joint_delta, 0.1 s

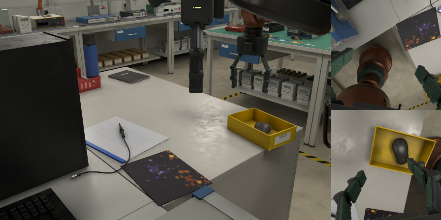R joints -44 86 48 134 93 -90 145, 317 -530 947, 0 0 -100, -91 42 0, 100. L joints 109 38 -74 82 -72 97 -111, 510 -28 1124, 0 0 -100, 0 -100 0, 138. Torso joints 366. Camera 510 641 1337, 9 -92 -39, -100 -9 -2

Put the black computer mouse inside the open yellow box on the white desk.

done
